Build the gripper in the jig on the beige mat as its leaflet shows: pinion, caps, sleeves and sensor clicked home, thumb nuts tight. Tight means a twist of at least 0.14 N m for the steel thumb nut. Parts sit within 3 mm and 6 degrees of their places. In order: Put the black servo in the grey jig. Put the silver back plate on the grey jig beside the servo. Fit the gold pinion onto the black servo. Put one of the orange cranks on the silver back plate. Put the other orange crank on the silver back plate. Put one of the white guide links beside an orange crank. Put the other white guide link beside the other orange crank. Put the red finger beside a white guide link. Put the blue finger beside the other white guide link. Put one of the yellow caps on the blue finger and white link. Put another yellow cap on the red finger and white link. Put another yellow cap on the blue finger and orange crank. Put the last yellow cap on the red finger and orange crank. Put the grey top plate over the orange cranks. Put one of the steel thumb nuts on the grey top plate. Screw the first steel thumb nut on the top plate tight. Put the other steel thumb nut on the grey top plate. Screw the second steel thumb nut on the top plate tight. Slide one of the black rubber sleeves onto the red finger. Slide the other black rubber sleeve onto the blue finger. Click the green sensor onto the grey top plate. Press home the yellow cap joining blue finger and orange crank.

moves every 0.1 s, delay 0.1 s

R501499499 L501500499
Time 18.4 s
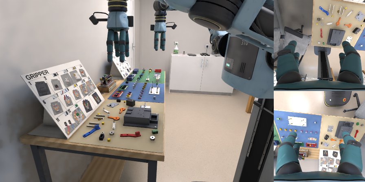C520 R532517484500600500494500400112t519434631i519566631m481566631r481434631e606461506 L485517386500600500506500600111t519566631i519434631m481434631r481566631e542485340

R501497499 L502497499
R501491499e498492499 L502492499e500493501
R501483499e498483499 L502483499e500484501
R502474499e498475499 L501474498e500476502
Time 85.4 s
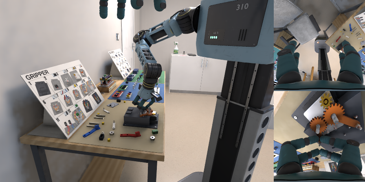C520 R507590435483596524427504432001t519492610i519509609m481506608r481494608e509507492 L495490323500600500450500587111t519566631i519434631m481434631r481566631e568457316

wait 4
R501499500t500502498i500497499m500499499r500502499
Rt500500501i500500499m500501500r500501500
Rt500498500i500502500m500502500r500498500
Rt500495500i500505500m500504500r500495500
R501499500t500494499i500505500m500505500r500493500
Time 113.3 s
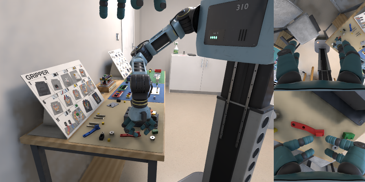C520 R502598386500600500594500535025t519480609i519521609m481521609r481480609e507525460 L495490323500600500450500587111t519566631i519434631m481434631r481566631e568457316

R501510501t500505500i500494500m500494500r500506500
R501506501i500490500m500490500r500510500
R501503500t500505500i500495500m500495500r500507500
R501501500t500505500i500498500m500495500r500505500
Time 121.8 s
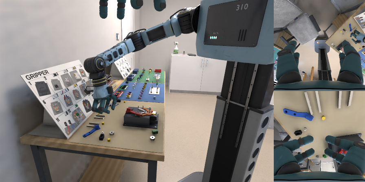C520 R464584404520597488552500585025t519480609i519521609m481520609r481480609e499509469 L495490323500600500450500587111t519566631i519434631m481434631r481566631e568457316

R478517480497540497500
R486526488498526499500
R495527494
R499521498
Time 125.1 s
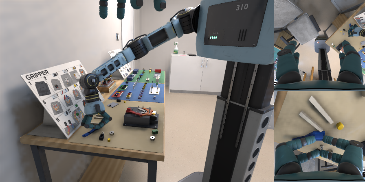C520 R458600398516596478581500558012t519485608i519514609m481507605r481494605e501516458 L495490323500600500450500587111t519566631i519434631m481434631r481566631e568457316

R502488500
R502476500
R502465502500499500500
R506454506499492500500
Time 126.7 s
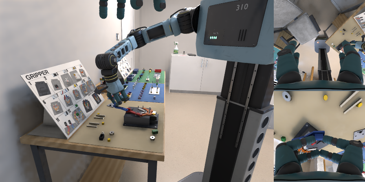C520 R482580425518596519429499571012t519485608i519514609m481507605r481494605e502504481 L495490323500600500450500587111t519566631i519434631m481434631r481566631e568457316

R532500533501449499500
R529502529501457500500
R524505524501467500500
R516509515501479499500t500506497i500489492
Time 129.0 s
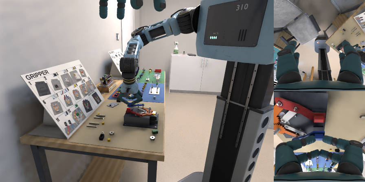C520 R492585437503596528401499514012t519485609i519514609m481507605r481494605e506503490 L495490323500600500450500587111t519566631i519434631m481434631r481566631e568457316

R502505500
R502504499
R501503499
R501503500
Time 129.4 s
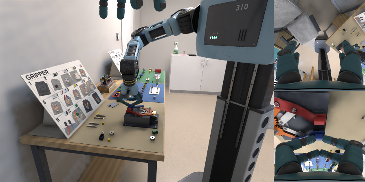C520 R492586437503596528401499514012t519485609i519514609m481507605r481494605e506503490 L495490323500600500450500587111t519566631i519434631m481434631r481566631e568457316

R501503500
R501503500e498498498
hold
hold
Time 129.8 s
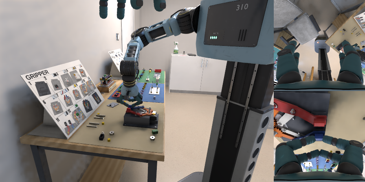C520 R492588437503596528401499514012t519485609i519514609m481507605r481494605e506503490 L495490323500600500450500587111t519566631i519434631m481434631r481566631e568457316

hold
hold
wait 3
R501499500t500503498i500494496r500501499
Rt500500499i500500499m500501500r500501500
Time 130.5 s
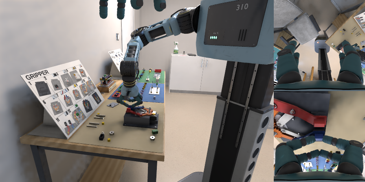C520 R492588437503596528401499514012t519485609i519514609m481507605r481494605e506503489 L495490323500600500450500587111t519566631i519434631m481434631r481566631e568457316

R501498500t500498500i500502500m500502500r500498500
Rt500496500i500504500m500504500r500496500
Rt500494500i500506500m500509501r500490501
Rm500509503r500490503
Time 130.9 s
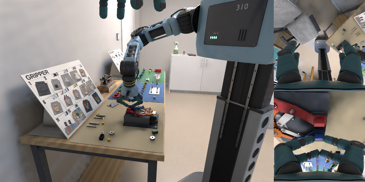C520 R492588437503596528401499514019t519482609i519517609m481509605r481491605e506503489 L495490323500600500450500587111t519566631i519434631m481434631r481566631e568457316

Rt500499500i500503500m500508503r500491503
Rm500505503
R502494500t500502500m500503502r500497502
R500489500t500504500i500496499m500499501r500501501
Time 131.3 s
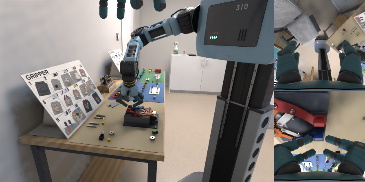C520 R492588437503596528401499514025t519479609i519520609m481518608r481482608e506503489 L495490323500600500450500587111t519566631i519434631m481434631r481566631e568457316

R489484501499499501500t500501499i500497498m500498499r500502499
R475483502497499502500t500503501i500497500m500498501r500502501
R456487504495499502500t500502499i500497499m500497499r500503499
R441492506493498503500t500500501i500500501m500500501r500499501
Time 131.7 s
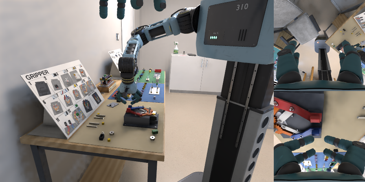C520 R487583437501596526401498514019t519482609i519517608m481517609r481483608e506500491 L495490323500600500450500587111t519566631i519434631m481434631r481566631e568457316

R431497508492498504500t500501500i500500501r500500501
R427500508490497505500r500499501
R429507508491498505500
R436516507492498505500
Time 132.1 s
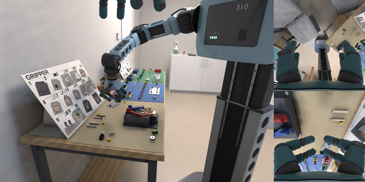C520 R464582440498599517401496512018t519483609i519517609m481517609r481483609e505500489 L495490323500600500450500587111t519566631i519434631m481434631r481566631e568457316

R456528505
R477537503497499503500
R493534501t500499500
R500526500
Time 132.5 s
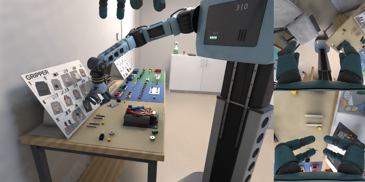C520 R449590441496599512401494511017t519484609i519517609m481517609r481483609e503504483 L495490323500600500450500587111t519566631i519434631m481434631r481566631e568457316

hold
R502506500
hold
hold
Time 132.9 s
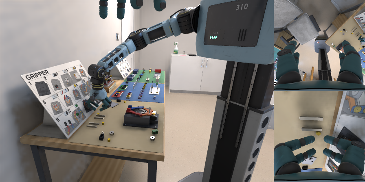C520 R449597441494599511401493511018t519483609i519517609m481517609r481483609e503506481 L495490323500600500450500587111t519566631i519434631m481434631r481566631e568457316

hold
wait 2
R501502500
R501505500
R502510501
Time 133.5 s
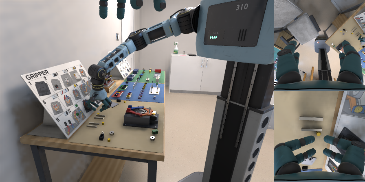C520 R449598442494599511401493511018t519483609i519517609m481517609r481483609e503507481 L495490323500600500450500587111t519566631i519434631m481434631r481566631e568457316

R502512501
R502512501
R502510500t500505500i500495500m500495500r500505500
R501507500
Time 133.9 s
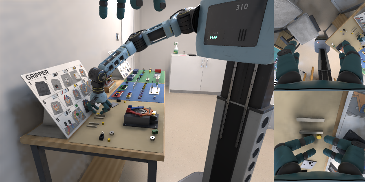C520 R449602442494599511401493511018t519483609i519517609m481517609r481483609e503508479 L495490323500600500450500587111t519566631i519434631m481434631r481566631e568457316

Rt500505500i500495500m500495500r500505500
Rt500505500i500495500m500495500r500505500
Rt500500501i500500499m500495500r500505500
Rt500499500i500500499m500495500r500505500
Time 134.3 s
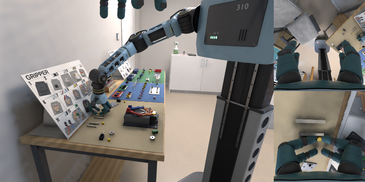C520 R449603442494599511401493510008t519489609i519513610m481511609r481489609e503509479 L495490323500600500450500587111t519566631i519434631m481434631r481566631e568457316

Rm500495500r500505500
Rt500501500i500498499m500499499r500501499
Rt500503499i500496498m500498498r500502498
hold
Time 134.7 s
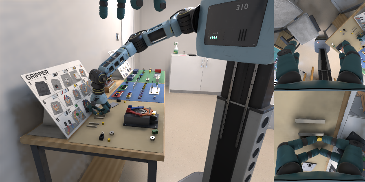C520 R449603442494599511401493510009t519488609i519513609m481507609r481493609e503509479 L495490323500600500450500587111t519566631i519434631m481434631r481566631e568457316

Ri500496498
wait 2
R501497500
R501494500
R501491500
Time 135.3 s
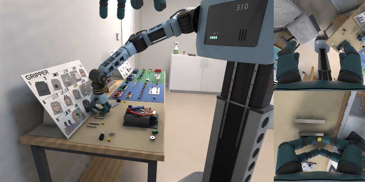C520 R449603442494599511401493510007t519489608i519512609m481507608r481493608e503509479 L495490323500600500450500587111t519566631i519434631m481434631r481566631e568457316

R502490500
hold
hold
hold
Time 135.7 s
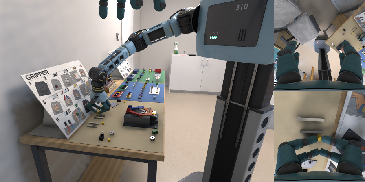C520 R449600442494599511401493511007t519489608i519512609m481507608r481493608e503508480 L495490323500600500450500587111t519566631i519434631m481434631r481566631e568457316

R501499500
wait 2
R501494500
R501487500
R502476500
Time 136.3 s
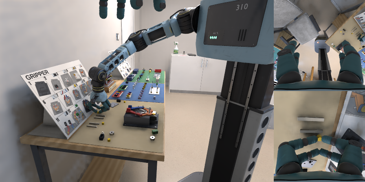C520 R449600442494599511401493511007t519489608i519512609m481507608r481493608e503508480 L495490323500600500450500587111t519566631i519434631m481434631r481566631e568457316

R504466499500501500500
R513456498500504500500
R526454497500509500500
R544464495500516499500
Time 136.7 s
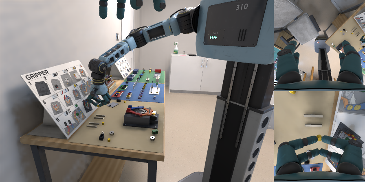C520 R451588442494599511401492513007t519489608i519512609m481507608r481493608e503503485 L495490323500600500450500587111t519566631i519434631m481434631r481566631e568457316

R559480494500524499500
R567492493500532499500
R570498493500539499500
R569500493500543499500
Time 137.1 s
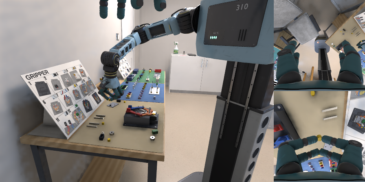C520 R469581440496599512409492540007t519489608i519512609m481507608r481493608e508499494 L495490323500600500450500587111t519566631i519434631m481434631r481566631e568457316

R569501493500544499500
R568500493500538499500
R566501494500531499500
R557505495500523499500e503501503
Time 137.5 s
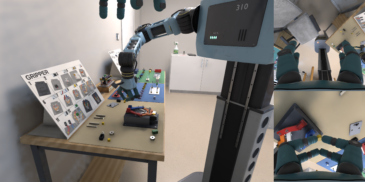C520 R492581437502599512437492578007t519489608i519512609m481507608r481493608e511498499 L495490323500600500450500587111t519566631i519434631m481434631r481566631e568457316

R545510496500517499500
R527513497
R514513498
R505509499
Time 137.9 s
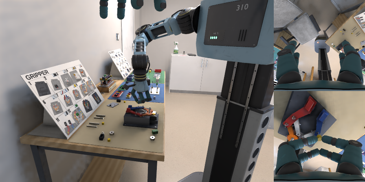C520 R506584436505599511453492588007t519489608i519512609m481507608r481493608e512499500 L495490323500600500450500587111t519566631i519434631m481434631r481566631e568457316

hold
hold
hold
hold
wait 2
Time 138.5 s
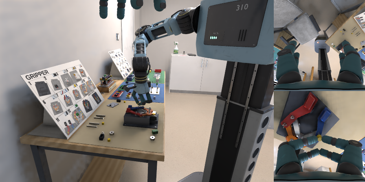C520 R506586436505599511453493588007t519489608i519512609m481507608r481493608e512500499 L495490323500600500450500587111t519566631i519434631m481434631r481566631e568457316

R501500500502500501500
R501500500504500502500
R501501499506500503500
R500501499506500503500
R500501499506500503500
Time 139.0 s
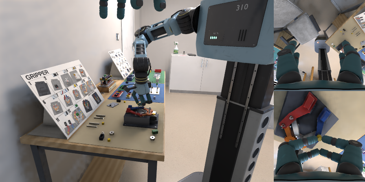C520 R506587436503599516453488587007t519489608i519512609m481507608r481493608e511501498 L495490323500600500450500587111t519566631i519434631m481434631r481566631e568457316

R500501500506500503500
R501501500
R501502500
R502503500501500501500
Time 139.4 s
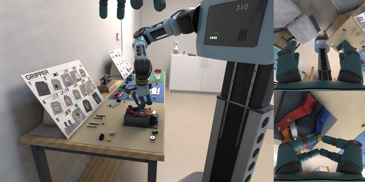C520 R506587436500598522454481587007t519489608i519512609m481507608r481493608e510503495 L495490323500600500450500587111t519566631i519434631m481434631r481566631e568457316

R502503500
hold
hold
hold
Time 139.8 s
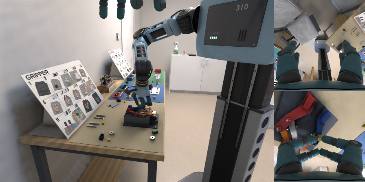C520 R506588436500598522454480586007t519489608i519512609m481507608r481493608e509504494 L495490323500600500450500587111t519566631i519434631m481434631r481566631e568457316

R501501500
R501502500
R501503500
R501503499
hold
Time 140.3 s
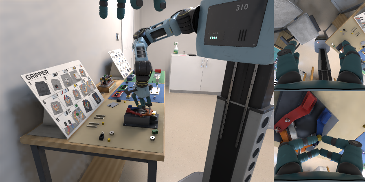C520 R506589436500598522454480586007t519489608i519512609m481507608r481493608e509504494 L495490323500600500450500587111t519566631i519434631m481434631r481566631e568457316

hold
R502498500
R502496500
R501496500
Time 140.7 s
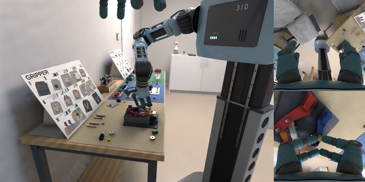C520 R506589436500598522454480586007t519489608i519512609m481507608r481493608e509504494 L495490323500600500450500587111t519566631i519434631m481434631r481566631e568457316

hold
hold
hold
hold
hold
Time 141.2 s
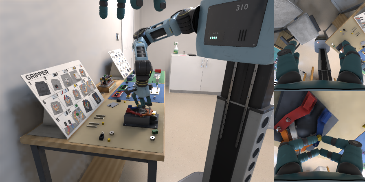C520 R506588436500598522454480586007t519489608i519512609m481507608r481493608e509504494 L495490323500600500450500587111t519566631i519434631m481434631r481566631e568457316

hold
R501501500
R501502500499500501500t500501500i500497498m500499499r500501499
R501501500i500499500
Rt500499500i500501500m500501500r500499500
Rt500497500i500503500m500504500r500496500
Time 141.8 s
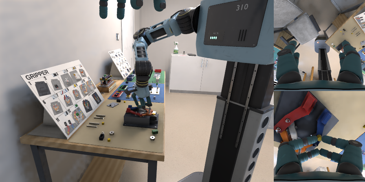C520 R506589436499598521454481587008t519489609i519513610m481507608r481493608e510504494 L495490323500600500450500587111t519566631i519434631m481434631r481566631e568457316

Rt500495499i500505499m500506500r500494500
hold
Rt500498500i500501500m500506500r500494500
Rm500504501r500496501
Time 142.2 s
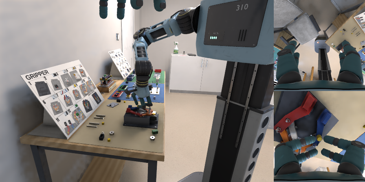C520 R506589436499598521454481587017t519484608i519517609m481513608r481487608e510504494 L495490323500600500450500587111t519566631i519434631m481434631r481566631e568457316

R502498500t500500501m500503501r500497501
R502494500
R501489499t500499500i500501500m500502500r500498500
R495482496t500499500
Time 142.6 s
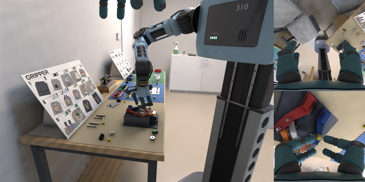C520 R506588436499598521454481587016t519484609i519516609m481515609r481485609e510504495 L495490323500600500450500587111t519566631i519434631m481434631r481566631e568457316

R486477492499502500500m500501500
R470480484497504500500
R456488477494506500500
R445495471491508500500
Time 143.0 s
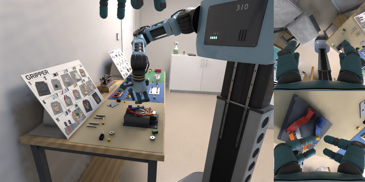C520 R498581432500598518457484589018t519483609i519517609m481517609r481483609e508502493 L495490323500600500450500587111t519566631i519434631m481434631r481566631e568457316

R440498469489509501500
R438499468489510501500
R439502468489509502500
R445512471491507502500
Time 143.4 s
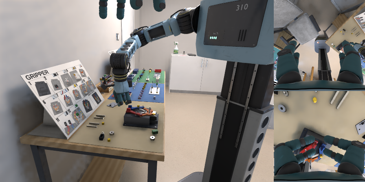C520 R477582421502600506467495594018t519483609i519517609m481517609r481483609e504504485 L495490323500600500450500587111t519566631i519434631m481434631r481566631e568457316

R455525476493505502500e490512467
R472536485496503502500
R486539493
R497532498
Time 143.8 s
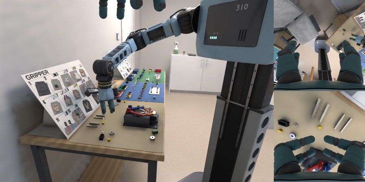C520 R464592414502600501472500596018t519483609i519517609m481517609r481483609e501509475 L495490323500600500450500587111t519566631i519434631m481434631r481566631e568457316

R501523501
R502512501
hold
hold
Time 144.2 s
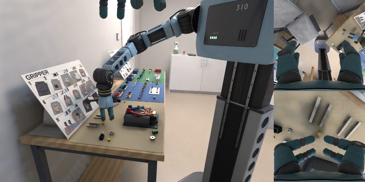C520 R464598415501600500472500596018t519483609i519517609m481517609r481483609e502511474 L495490323500600500450500587111t519566631i519434631m481434631r481566631e568457316

hold
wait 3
R501502500
R501506500
R501510500
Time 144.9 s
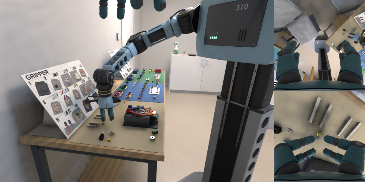C520 R464599415500600500472500596018t519483609i519517609m481517609r481483609e502511473 L495490323500600500450500587111t519566631i519434631m481434631r481566631e568457316

R502513500
R502512501
R502510501t500505500i500495500m500495500r500505500
R501506500
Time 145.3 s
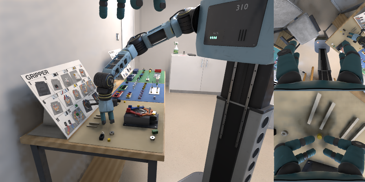C520 R464603415500600500472500596018t519483609i519517609m481517609r481483609e502513472 L495490323500600500450500587111t519566631i519434631m481434631r481566631e568457316

R501503499t500505500i500495500m500495500r500505500
Rt500505500i500495500m500495500r500505500
Rt500499500i500499500m500495500r500505500
Rt500499500m500495500r500505500
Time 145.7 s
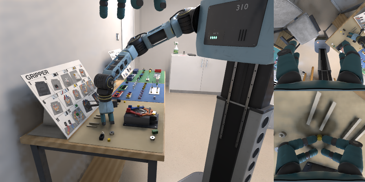C520 R464604415500600500472500596008t519489609i519513610m481511609r481489609e502514472 L495490323500600500450500587111t519566631i519434631m481434631r481566631e568457316

R501501500i500500499m500495500r500505500
Rt500501500i500499500m500499500r500501500
Rt500502499i500497498m500499498r500501498
Ri500496498m500499498r500501498
Rt500503499m500498498r500502498
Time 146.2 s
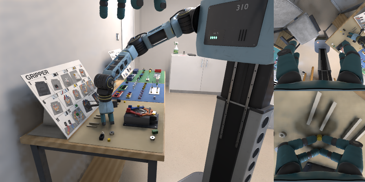C520 R464604415500600500472500596009t519488609i519513609m481507609r481493608e502514471 L495490323500600500450500587111t519566631i519434631m481434631r481566631e568457316

hold
R501499501t500502499
R501494501
R501487501
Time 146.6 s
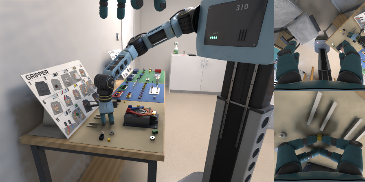C520 R464604415500600500472500596008t519488609i519512609m481507608r481493608e502513472 L495490323500600500450500587111t519566631i519434631m481434631r481566631e568457316

R502473500i500497499m500499500r500501500
R505461499500501500500
R516452500500506500500
R530451500500513500500m500499499
